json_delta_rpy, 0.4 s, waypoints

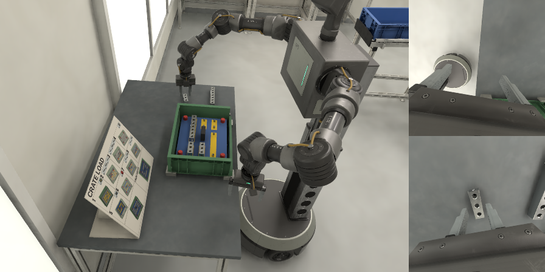R 590 -394 53, 0 0 -100, -100 -8 0, 41. L 390 390 113, 0 0 -100, 96 -30 0, 110. Base. Camera 665 1077 1096, -10 -72 -68, -99 9 5

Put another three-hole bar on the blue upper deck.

{"right": {"position": {"x": 0.1, "y": -0.6, "z": -31.2}, "rotation": {"roll": -0.1, "pitch": -0.1, "yaw": -0.1}}, "left": {"position": {"x": -0.2, "y": 0.0, "z": -0.1}}}
